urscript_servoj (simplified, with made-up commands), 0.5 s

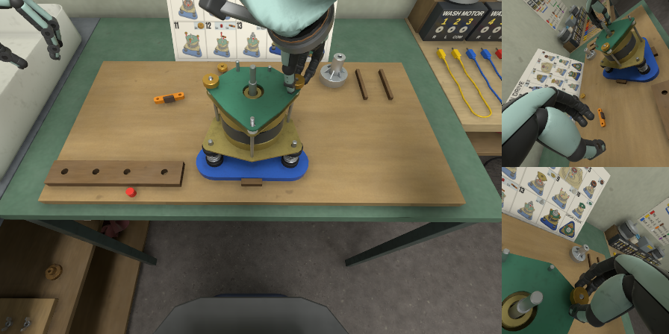R joints 144 45 -108 111 125 -100 156, 498 -69 984, -1 1 -100, 79 -62 -2, 18, tips 11 23 104, 21 54 105, 4 54 105. L joints 110 100 -81 106 147 -73 -8, 502 300 1025, 1 0 -100, -56 83 0, 29, tips 13 -18 104, 20 -59 105, 5 -60 105. Torso joints 147. Base. Head 0 46. Camera 202 1 1239, 49 0 -87, 0 -100 0
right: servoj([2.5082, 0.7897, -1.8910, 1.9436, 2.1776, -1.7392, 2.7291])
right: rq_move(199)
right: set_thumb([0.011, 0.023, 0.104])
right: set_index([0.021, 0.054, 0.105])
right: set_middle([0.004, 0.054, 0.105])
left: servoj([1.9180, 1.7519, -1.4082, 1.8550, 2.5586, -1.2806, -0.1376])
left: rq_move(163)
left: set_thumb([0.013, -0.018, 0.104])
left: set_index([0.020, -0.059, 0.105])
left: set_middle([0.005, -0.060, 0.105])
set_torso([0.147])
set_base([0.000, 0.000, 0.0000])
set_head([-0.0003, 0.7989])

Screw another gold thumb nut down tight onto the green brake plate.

right: servoj([2.6725, 0.5710, -2.1470, 1.7501, 2.5293, -1.7189, 2.9414])
right: rq_move(190)
right: set_thumb([0.011, 0.022, 0.104])
right: set_index([0.021, 0.056, 0.105])
right: set_middle([0.004, 0.055, 0.105])
left: servoj([1.9178, 1.7487, -1.4086, 1.8567, 2.5548, -1.2777, -0.1342])
left: rq_move(164)
left: set_index([0.020, -0.060, 0.105])
left: set_middle([0.005, -0.059, 0.105])
set_base([0.000, 0.000, 0.0001])
